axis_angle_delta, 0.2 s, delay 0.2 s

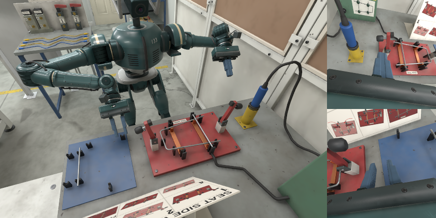R 505 -230 104, 78 -3 -63, -9 -99 -6, 26. L 473 282 234, 80 -20 -57, -24 -97 0, 0. Base. Camera 940 -232 635, -65 28 -70, 39 92 0

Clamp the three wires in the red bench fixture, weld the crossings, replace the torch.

right position: 0.0 -9.6 -1.3; rotation: -0.97 0.22 -0.09 1.9
left position: 0.0 0.0 0.0; rotation: 0.60 0.31 0.74 0.1; gripper: 0.1
base: 0.0 0.0 0.0
